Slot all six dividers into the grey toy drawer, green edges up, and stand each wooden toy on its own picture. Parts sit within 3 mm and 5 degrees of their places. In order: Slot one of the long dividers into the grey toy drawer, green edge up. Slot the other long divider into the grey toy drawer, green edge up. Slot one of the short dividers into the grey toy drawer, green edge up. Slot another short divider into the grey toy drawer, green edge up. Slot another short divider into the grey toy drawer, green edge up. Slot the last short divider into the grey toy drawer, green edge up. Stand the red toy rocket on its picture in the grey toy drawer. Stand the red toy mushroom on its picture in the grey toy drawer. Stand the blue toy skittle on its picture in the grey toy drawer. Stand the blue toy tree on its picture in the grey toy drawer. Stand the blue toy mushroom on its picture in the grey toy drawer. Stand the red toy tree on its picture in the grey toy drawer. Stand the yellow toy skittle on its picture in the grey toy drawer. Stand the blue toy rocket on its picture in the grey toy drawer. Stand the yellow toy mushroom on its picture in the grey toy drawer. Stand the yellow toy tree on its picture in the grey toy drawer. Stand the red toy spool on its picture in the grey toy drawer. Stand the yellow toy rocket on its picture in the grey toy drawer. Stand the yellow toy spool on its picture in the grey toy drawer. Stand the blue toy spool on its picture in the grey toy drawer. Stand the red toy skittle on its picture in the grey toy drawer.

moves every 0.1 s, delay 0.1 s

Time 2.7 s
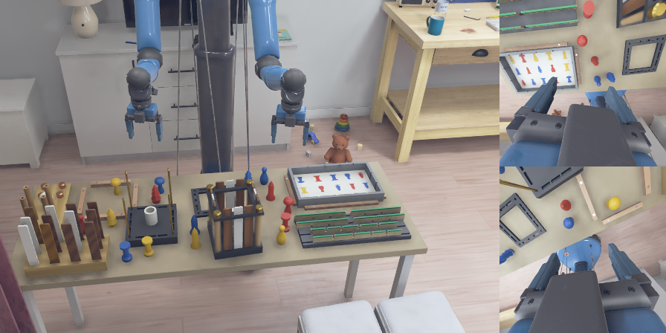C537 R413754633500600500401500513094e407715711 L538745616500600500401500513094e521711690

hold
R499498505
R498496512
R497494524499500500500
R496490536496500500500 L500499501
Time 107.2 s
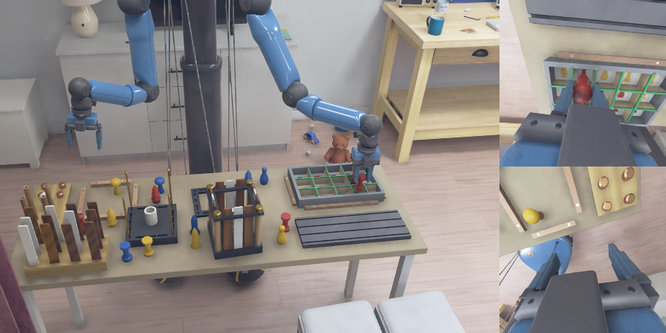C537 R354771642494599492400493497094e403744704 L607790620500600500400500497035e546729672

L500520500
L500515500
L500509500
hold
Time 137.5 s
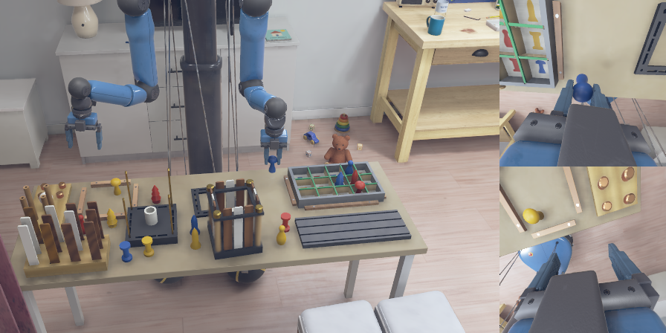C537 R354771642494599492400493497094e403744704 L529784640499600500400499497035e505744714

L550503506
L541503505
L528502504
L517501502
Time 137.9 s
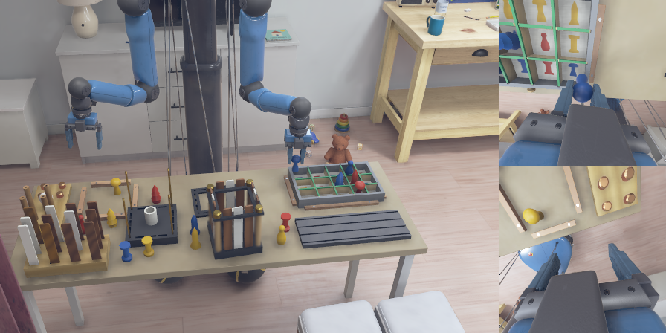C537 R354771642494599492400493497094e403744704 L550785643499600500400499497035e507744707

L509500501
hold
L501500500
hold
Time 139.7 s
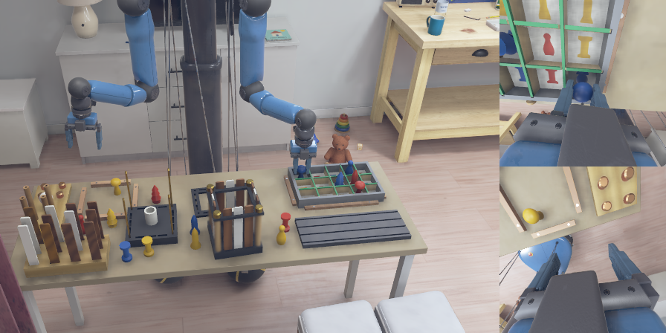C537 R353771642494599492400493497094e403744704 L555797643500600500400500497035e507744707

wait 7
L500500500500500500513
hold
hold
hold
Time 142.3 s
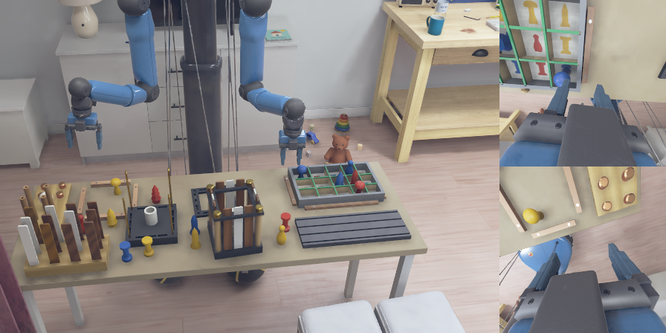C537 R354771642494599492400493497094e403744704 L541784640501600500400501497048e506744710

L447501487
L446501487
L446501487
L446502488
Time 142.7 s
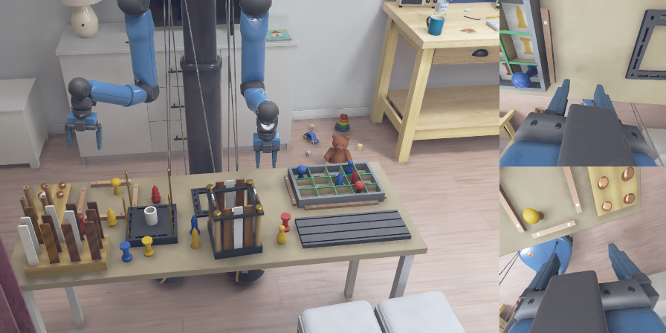C537 R354771642494599492400493497094e403744704 L514784634501600500400501497048e508744711

L446501487
L447501487
L446501487
L446501487
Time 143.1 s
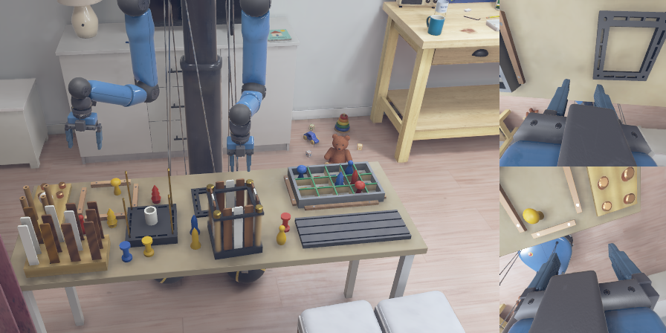C537 R354771642494599492400493497094e403744704 L491785628501600500400501497048e508744703

L446501487
L446501487
L446501487
L446501487
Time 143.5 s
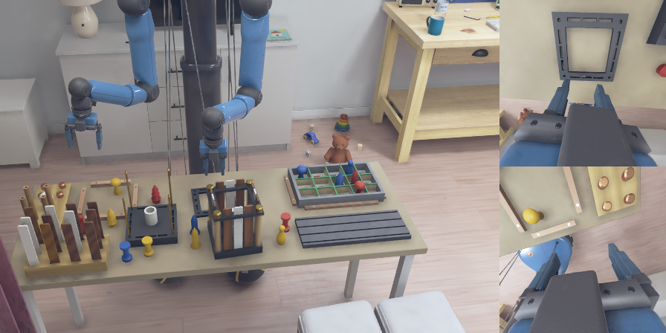C537 R354771642493599492400493497094e403744704 L471785623501600500400501497048e503744694

L446501487
L446500486
L446500487
L447501487
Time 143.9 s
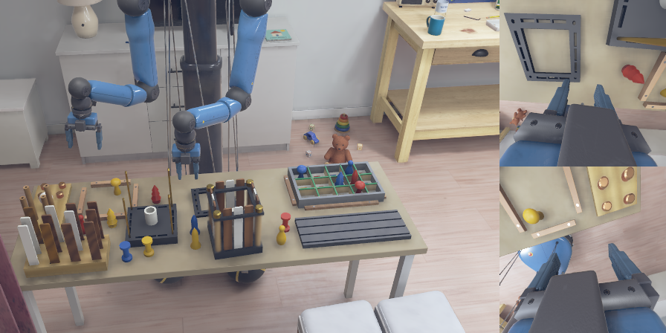C537 R354771642493599492400493497094e403744704 L444786616501600500400501497048e488738679

L452501488
L458500490
L469500493
L481499495
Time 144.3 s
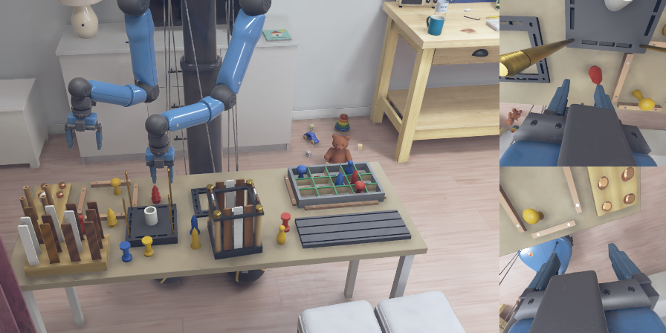C537 R353771642494599492400493497094e403744704 L426786612501600500400501497048e479733672

L491499497
L496500499
hold
hold
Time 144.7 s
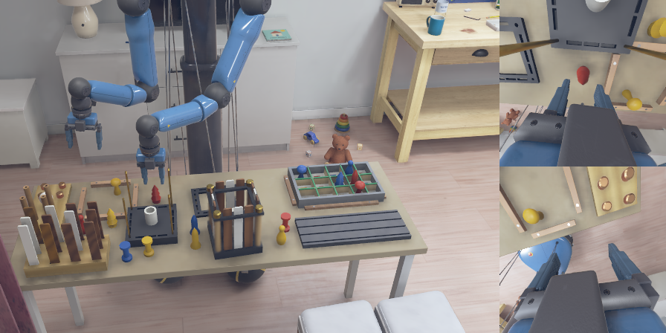C537 R354771642494599492400493497094e403744704 L420786611500600500400500497048e475730669

L500501500
L499507500
L499515499
L500521499
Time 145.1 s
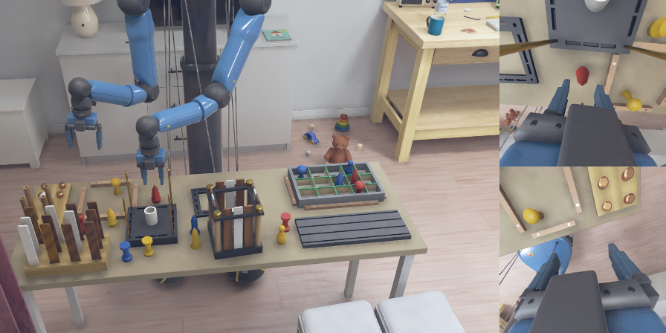C537 R354771642494599492400493497094e403744704 L420788611500600500400500497048e474730669

L500524500
L500518500
L500508500
L500502500
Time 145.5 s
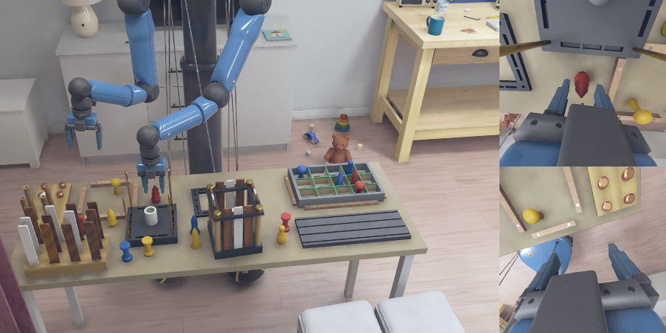C537 R354771642494599492400493497094e403744704 L420797610500600500400500497048e474729669

hold
hold
L500500500500500500460
L500500500500500500460
L500500500500500500460
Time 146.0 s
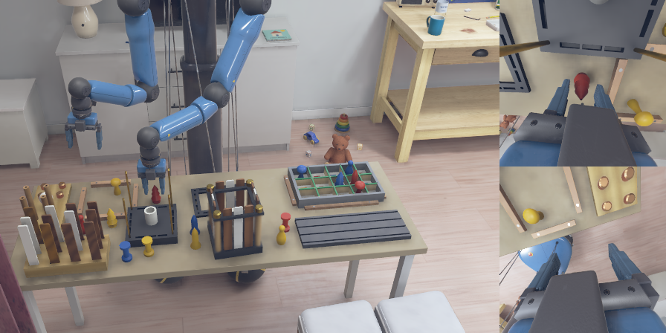C537 R354771642494599492400493497094e403744704 L420797610500600500400500497048e474729668

hold
L500499500500500500464
L500499500
hold
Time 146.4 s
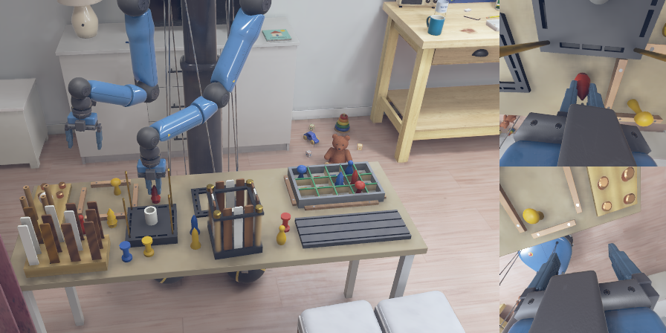C537 R354771642494599492400493497094e403744704 L420797610500600500400500497023e474729668

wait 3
L500497501
L500491501
L501483500
L505470501
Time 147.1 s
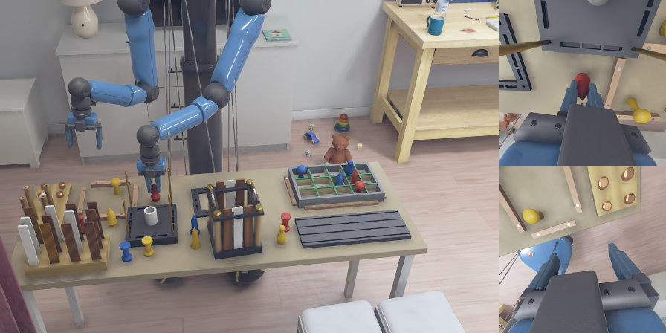C537 R354771642494599492400493497094e403744704 L420795610500600500400500497022e474730669

L511461502
L524466505
L537476508
L546487509501499500500
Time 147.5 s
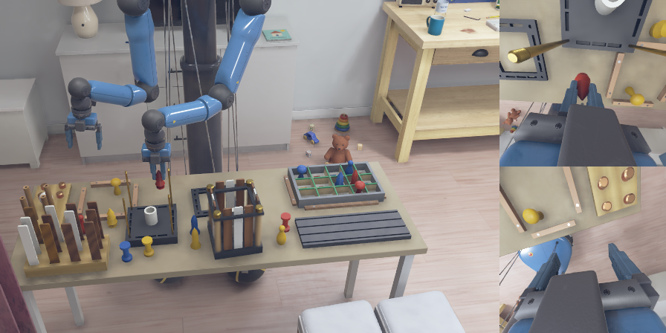C537 R353771642494599492400493497094e403744704 L430779613500600499400500497022e481734673

L551494510
L553498511
L554498511500499499500
L554498511
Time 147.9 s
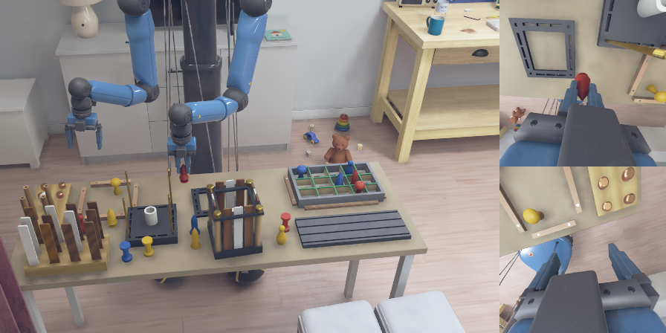C537 R354771642494599492400493497094e403744704 L452777617499600500400499495022e494740682

L553498511
L553498510499499500500
L553498510498499500500
L553498510498499500500
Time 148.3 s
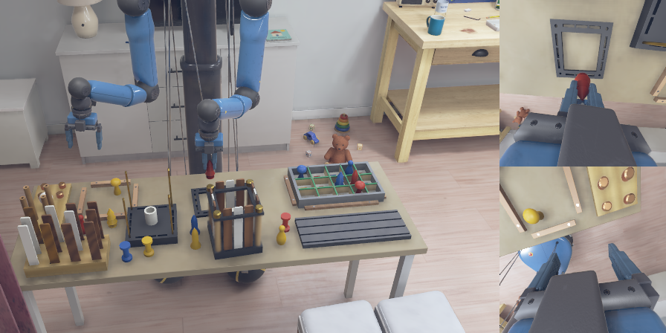C537 R353771642494599492400493497094e403744704 L472776621499600499400499494022e502743690

L553497510498499500500
L554497510498500499500
L554498510498500498500
L553498510
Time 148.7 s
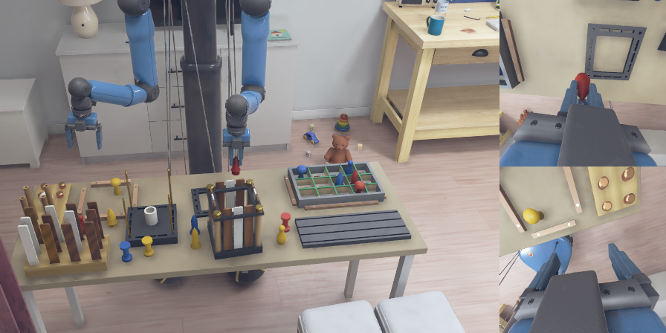C537 R354771642494599492400493497094e403744704 L498775627499600495400499494022e508744704

L553498510499499499500
L554498511499499498500
L554498511499499497500
L554497510
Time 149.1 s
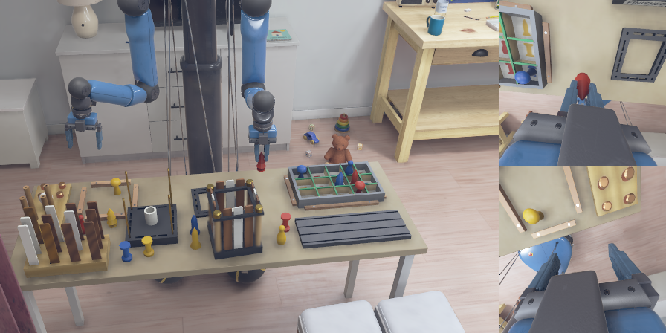C537 R354771642494599492400493497094e403744704 L522774632500600493400500492022e508744709

L554497510500499498500
L554498510500499497500
L554498510500499497500
L555497510500499497500
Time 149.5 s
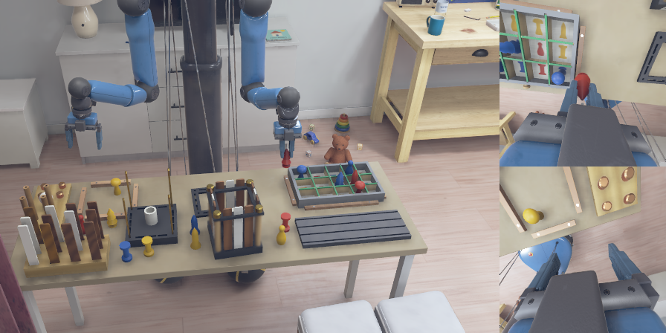C537 R354771642494599492400493497094e403744704 L542773636503600493400502491022e507744707

L555497511
L554497511500499498500
L554498510501499498500
L555498510
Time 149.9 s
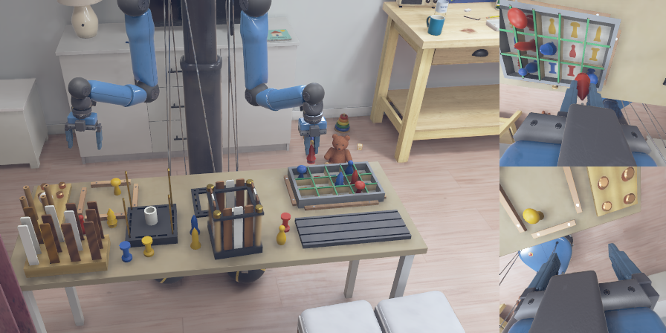C537 R354771642494599492400493497094e403744704 L568771641505600493401504490022e514744699

L555497511502499499500
L554497511
L554497511502499500500
L554497511503499501500
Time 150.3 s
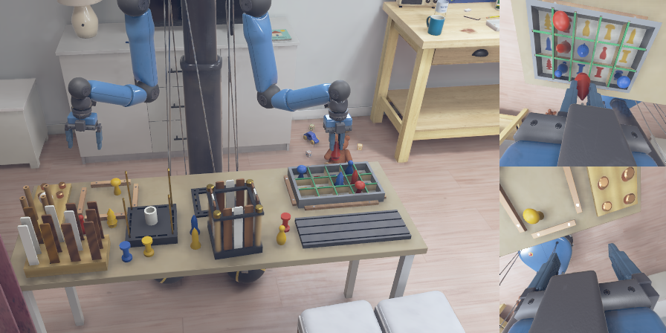C537 R354771642494599492400493497094e403744704 L591770647505600496401504489022e527741692

L552498511503500502500
L547505510502500503500
L540513509502499503500
L528521506
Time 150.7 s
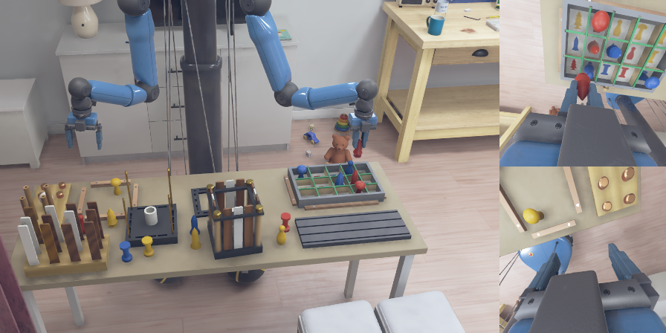C537 R354771642494599492400493497094e403744704 L611773651500600499401500488022e543736687

L516526503501500500500
L506524501
L502518500
L500510500
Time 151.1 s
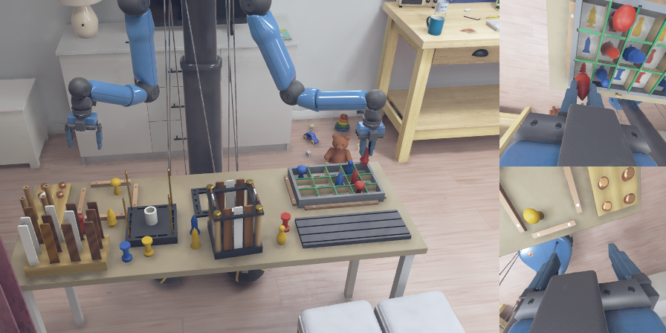C537 R354771642494599492400493497094e403744704 L616783652500600500401500488022e545735687

L500505500
hold
hold
hold
L499505500
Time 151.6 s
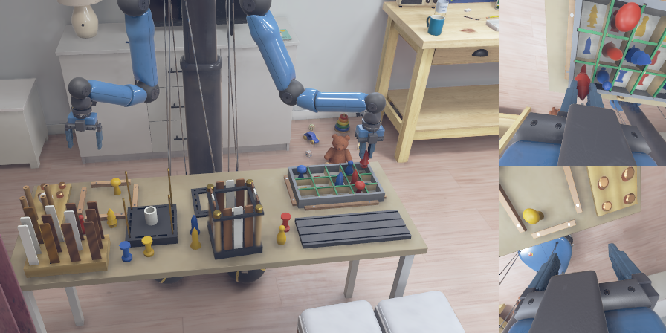C537 R354771642494599492400493497094e403744704 L616784652500600500401500488022e544735687

L499511500
L499517500
L499521500
L499520500
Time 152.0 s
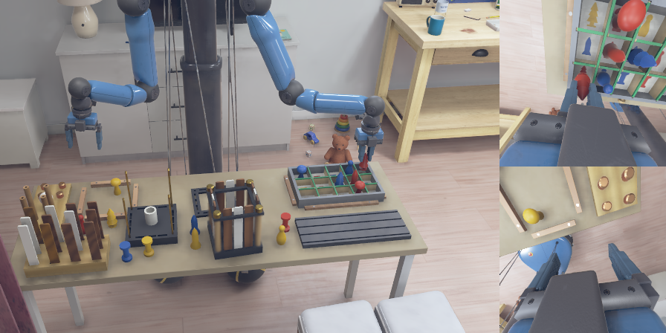C537 R354771642494599492400493497094e403744704 L615788652500600500401500488022e544735687

L500516500
L500509501
L500504501
hold
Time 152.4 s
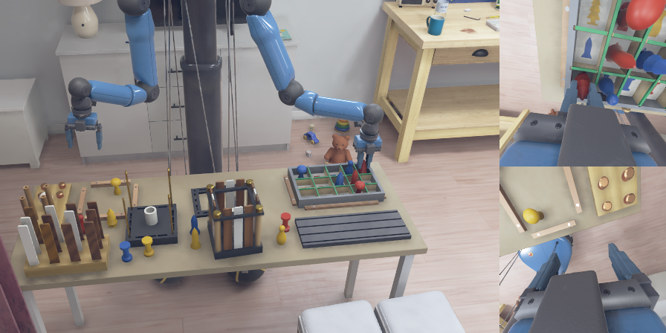C537 R354771642494599492400493497094e403744704 L615796652500600500401500488022e544735687

hold
hold
L500501500500500500513
hold
hold
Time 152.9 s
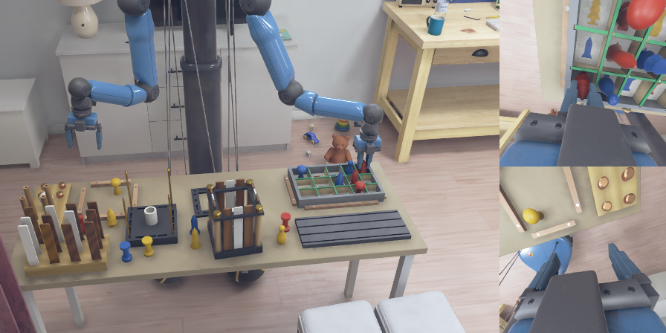C537 R353771642494599492400493497094e403744704 L615796652500600500401500488026e544735687

hold
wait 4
L500499500
L500498500
L500495500
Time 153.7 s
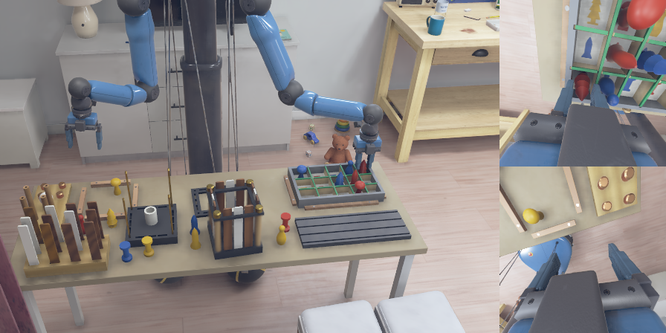C537 R354771642494599492400493497094e403744704 L615796652500600500401500488035e544735688

L500489500
L500480500
L500472500
L500472500
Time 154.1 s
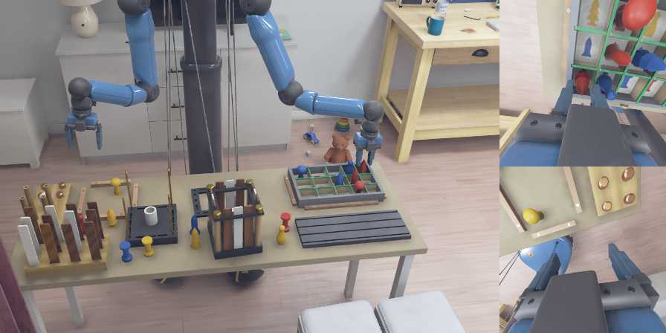C537 R354771642494599492400493497094e403744704 L615789652500600500401500488035e544735687

L500479500
L500488500
L500494500
hold
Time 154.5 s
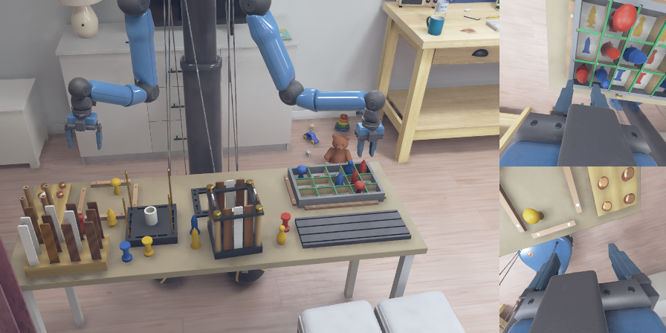C537 R354771642494599492400493497094e403744704 L615782652500600500401500488035e544735687

L500499500
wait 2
B501499496
B505496483
B510492465
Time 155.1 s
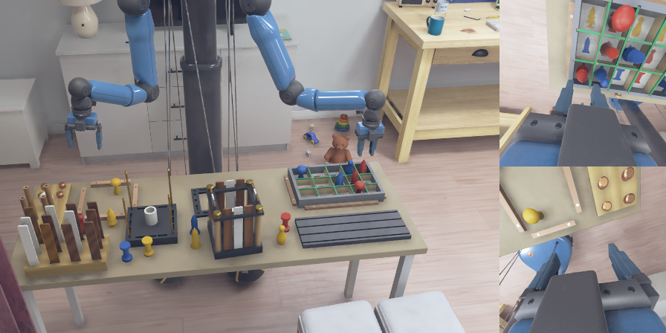C537 R353771643493599492400493498094e402744705 L614781650500600500401500489035e543735684

B515489450
B518487441
B519486438
B518486440
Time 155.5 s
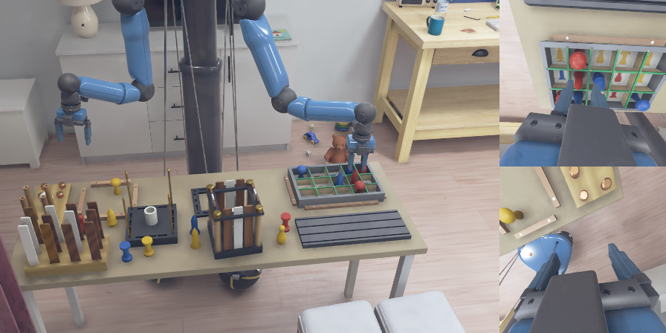C537 R339771651492599493401493511094e396744706 L599781624500600500400500502035e534735669

B515488449
B510492463
B504496481
hold
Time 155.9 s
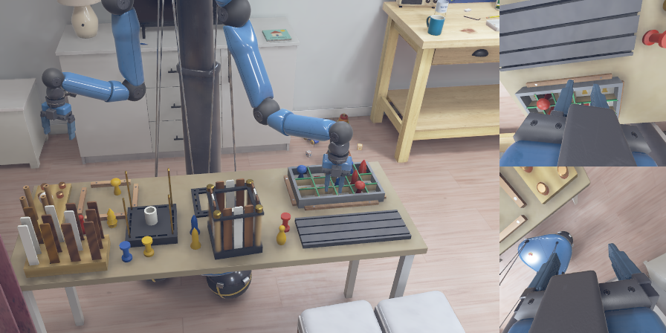C537 R322771663492599494404494527094e388744709 L575781594501600500402500519035e518735649

hold
hold
hold
hold
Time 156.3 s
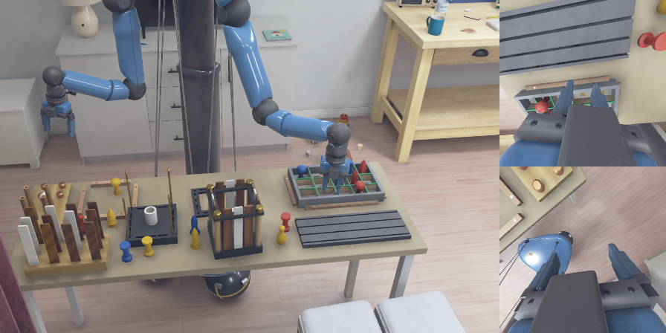C537 R323770664491599494404493527094e389744709 L576781595500600500402500519035e519735649

hold
hold
hold
hold
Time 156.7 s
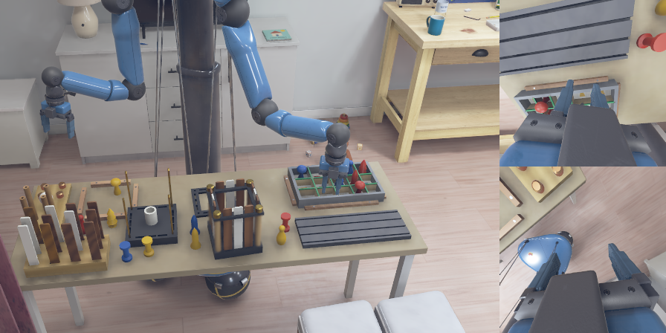C537 R323771664491599494404493527094e389744709 L575781594500600500402500519035e518735649

L500500499
L494500496500499500500
L487501491500498500500
L478503483500496500500
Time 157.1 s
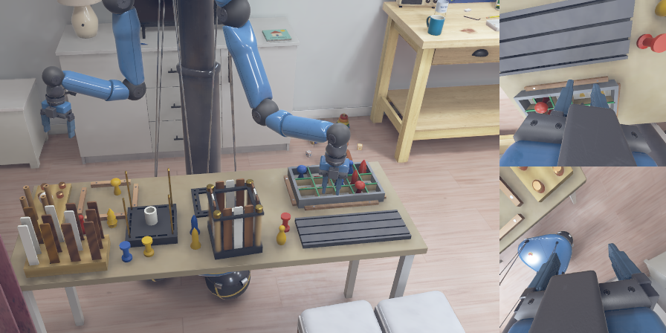C537 R323771664491599494404493527094e389744709 L575781594500600500402500518035e518735649

L470504476500495500500
L465504472500494500500
L463504470500493500500
L462504470500493500500
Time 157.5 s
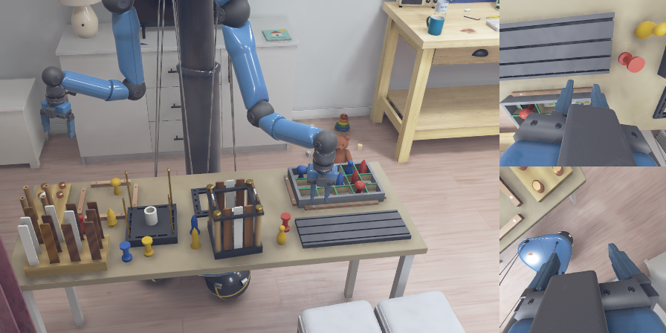C537 R323771664491599494404493527094e389744709 L560783582500600500400500510035e512735645

L462504470500494500500
L462505470499494500500
L463504471499493501500
L469503475500494501500
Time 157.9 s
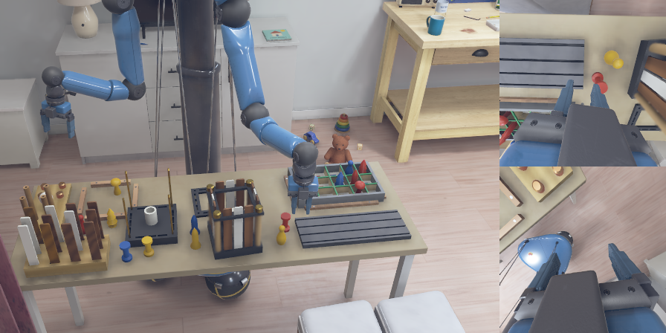C537 R323771664491599494404493527094e389744709 L544785569501600500400501500035e507734639

L475503479500496500500
L482502485499497500500
L489501491
L494500496500499501500
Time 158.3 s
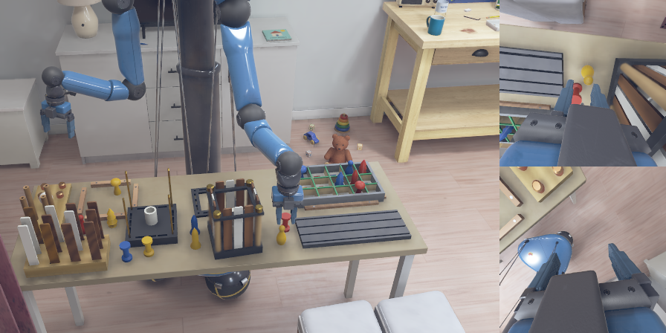C537 R323771664491599494404493527094e389744709 L534786560501600500400501493035e505732635

hold
L499500500500500500500
L500500500
hold
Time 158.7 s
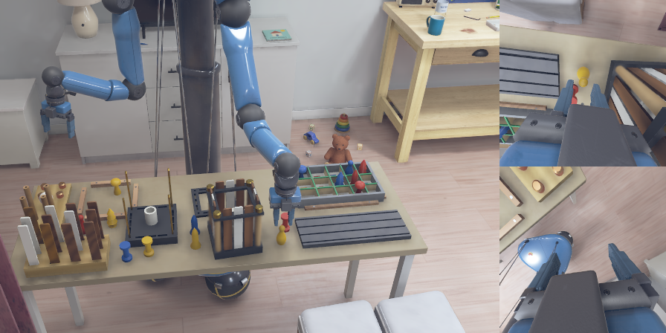C537 R323771664491599494404493527094e389744709 L533786560500600500400500493035e505732634

hold
L500506500
L500513500
L500519500
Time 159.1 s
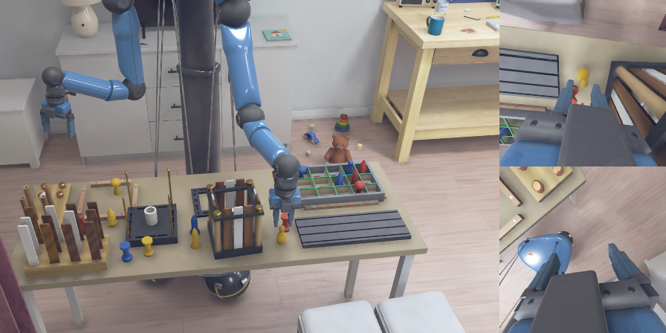C537 R323771664491599494404493527094e389744709 L533789560500600500400500493035e505732634

L500521500
L500515500
L500507500
L500502500
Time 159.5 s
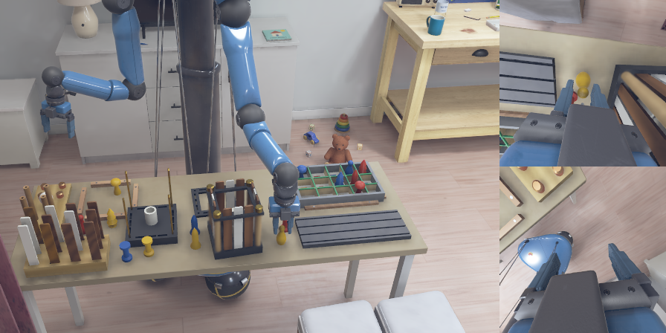C537 R323771664491599494404493527094e389744709 L533796559500600500400500493035e505732634

hold
hold
L500500500500500500465
hold
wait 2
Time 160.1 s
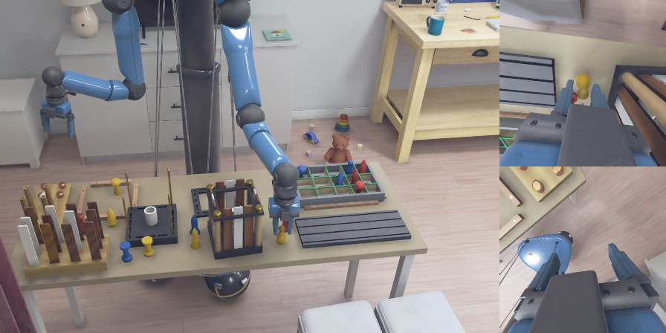C537 R323771664491599494404493527094e389744709 L533796560500600500400500493035e505732634

hold
hold
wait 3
L500498500
L500494500
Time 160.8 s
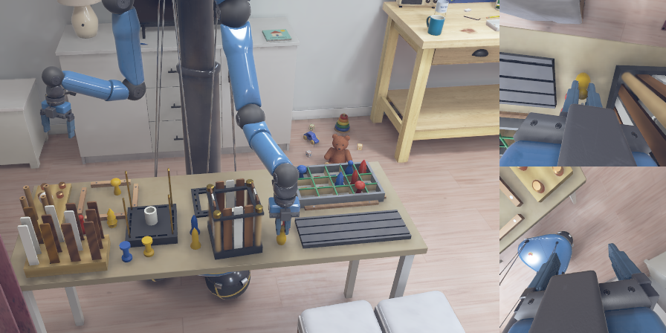C537 R323771664491599494404493527094e389744709 L533796559500600500400500493018e505732634

L500487501
L501475502
L503462503
L510460509
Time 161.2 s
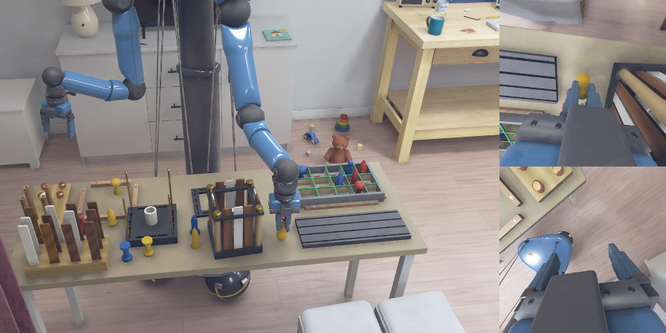C537 R323771664491599494404493527094e389744709 L533788560500600500400500493018e505732635

L519469518
L528483527
L535496534
L539503538
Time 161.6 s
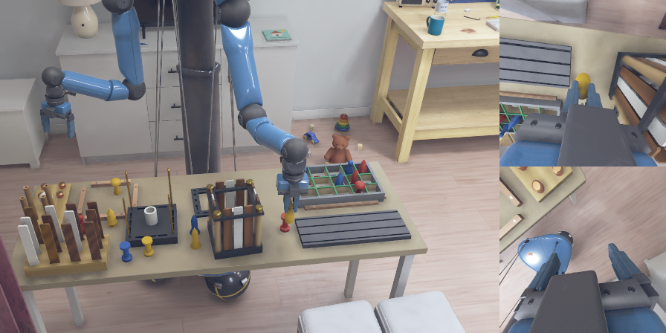C537 R323771664491599494404493527094e389744709 L542776569500600500400500493018e509734641

L540505538
L540504537
L539505538
L539505538
